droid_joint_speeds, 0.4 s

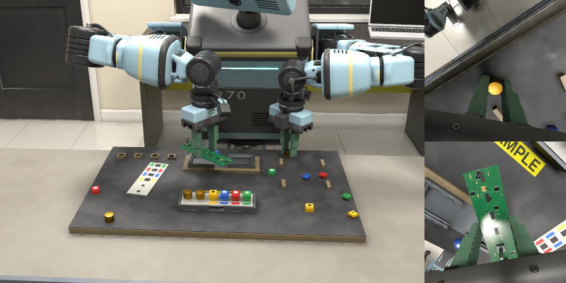R joints 141 31 -100 112 -74 84 30, 448 -102 83, 0 0 -100, 75 -66 0, 41. L joints 132 35 -96 134 96 -84 54, 344 112 32, 0 0 -100, 71 71 0, 19. Torso joints 347. Base. Camera 1578 -5 644, -90 -6 -43, -6 100 -1

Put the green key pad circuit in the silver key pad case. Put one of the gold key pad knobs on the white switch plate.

[-0.08, -0.16, 0.15, 0.20, -0.05, 0.02, -1.02, 0.71, 0.01, 0.00, 0.01, 0.00, 0.01, 0.00, 0.00, 0.91, -0.003, 0.000, 0.000, 0.000]
